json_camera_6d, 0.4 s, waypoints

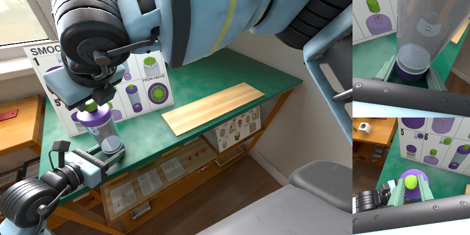R -202 -37 323, -52 32 79, 54 -59 60, 29. L -206 103 460, 40 -31 86, 90 32 -31, 61. Camera 1254, 0 -70 -71
{"right": {"position": [-0.202, -0.037, 0.323], "rotation": [-0.655, -0.743, -0.135, 0.544, -0.588, 0.599], "gripper": 0.029}, "left": {"position": [-0.206, 0.103, 0.460], "rotation": [0.178, -0.898, -0.403, 0.898, 0.316, -0.306], "gripper": 0.061}}

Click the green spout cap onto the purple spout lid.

{"right": {"position": [-0.202, -0.027, 0.333], "rotation": [-0.655, -0.743, -0.134, 0.544, -0.588, 0.599], "gripper": 0.000}, "left": {"position": [-0.206, 0.103, 0.460], "rotation": [0.178, -0.898, -0.403, 0.899, 0.315, -0.304], "gripper": 0.051}}
